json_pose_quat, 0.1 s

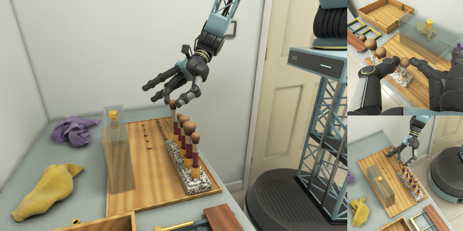R 709 246 198, 51 64 -58, 78 -63 0, 22, tips 0 -25 176, 30 113 166, 0 21 178, -30 111 168. Base. Camera 697 876 417, 2 -92 -40, -100 -1 -4
{"arm": {"position": [0.709, 0.246, 0.198], "rotation": [0.198, -0.801, -0.383, -0.416], "gripper": 0.022, "thumb": [0.000, -0.025, 0.176], "index": [0.030, 0.113, 0.166], "middle": [0.000, 0.021, 0.178], "ring": [-0.030, 0.111, 0.168]}, "base": [0.000, 0.000, 0.000]}

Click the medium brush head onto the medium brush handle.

{"arm": {"position": [0.707, 0.243, 0.196], "rotation": [0.199, -0.801, -0.383, -0.415], "gripper": 0.008, "thumb": [0.000, -0.020, 0.175], "middle": [0.000, 0.014, 0.176]}}
